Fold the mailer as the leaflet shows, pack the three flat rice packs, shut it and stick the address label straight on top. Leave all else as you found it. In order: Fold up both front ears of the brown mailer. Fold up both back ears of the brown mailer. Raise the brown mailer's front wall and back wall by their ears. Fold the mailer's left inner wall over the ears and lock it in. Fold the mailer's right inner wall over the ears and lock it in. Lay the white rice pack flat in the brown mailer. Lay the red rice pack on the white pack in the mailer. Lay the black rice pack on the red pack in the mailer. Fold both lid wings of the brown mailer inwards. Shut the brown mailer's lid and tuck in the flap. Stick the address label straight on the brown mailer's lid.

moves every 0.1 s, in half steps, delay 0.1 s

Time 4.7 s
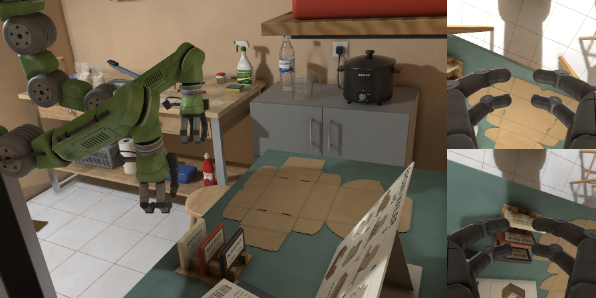C524 R457622458502599517516483597024t518479630i518520631m482520631r482480630e383584462 L471622542497598483516517597024t518520630i518480630m482480630r482520631e401589562

hold
hold
hold
R497498502
hold
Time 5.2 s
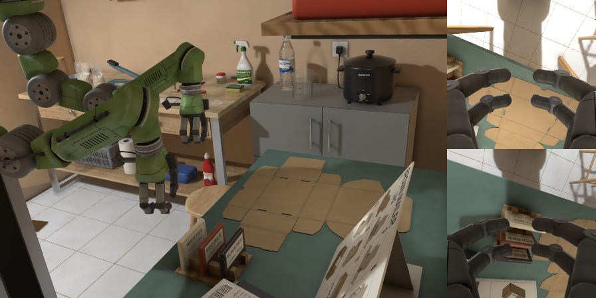C524 R457622458503599517516483597025t518479630i518520631m482520631r482479631e383584462 L471622541497599483516517597024t518520630i518480630m482480630r482520631e401589562

hold
hold
hold
R498498501
B503504498
B507511495
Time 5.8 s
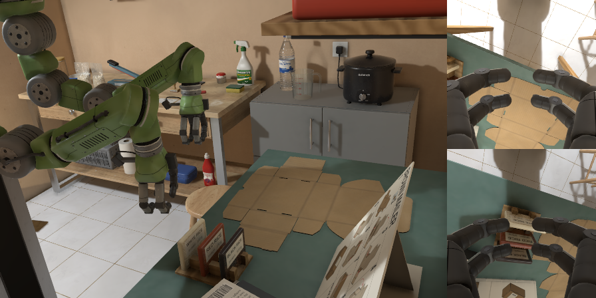C524 R457622458503599517516483597025t518479630i518520631m482520631r482479631e383584462 L470622541497599483516517597024t518520630i518480630m482480630r482520631e401589562

L499498503 B513520491
B518528487
B524536484
B528542481
B532548478
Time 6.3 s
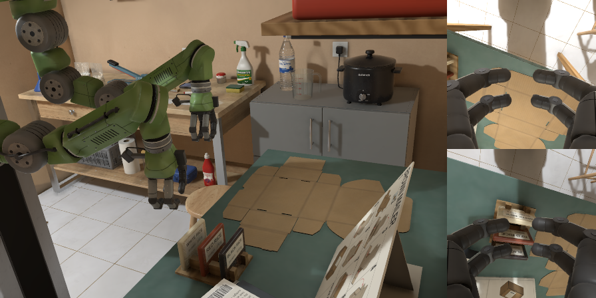C524 R462622462503598517519483597025t518479630i518520631m482520631r482479631e390584470 L478622544497599484519517597024t518520630i518480630m482480630r482520631e411588569

B535552476
B538556474
B540558473
B541560472
B542561472
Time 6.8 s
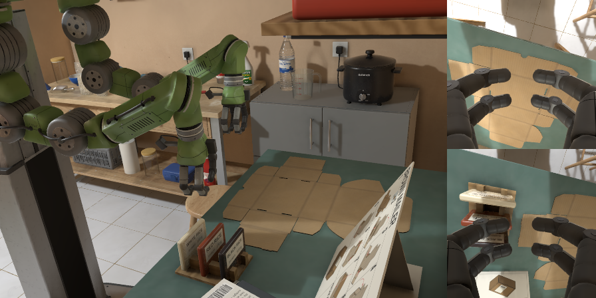C524 R480622475505599516528483594025t518479630i518520631m482520631r482479631e408584488 L504622556495599484528517594024t518520630i518480630m482480630r482520631e438588584

B541560472
B540558473
B537555475
B534551477
B530546479
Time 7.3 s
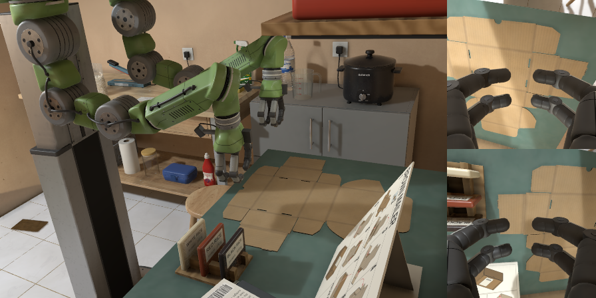C524 R500622486506599516536483592025t518479630i518520631m482520631r482479631e430584506 L531622564493599484536517592024t518520630i518480630m482480630r482520631e469588599

B526539482
B521532485
B517525488
B511517492
B505508496
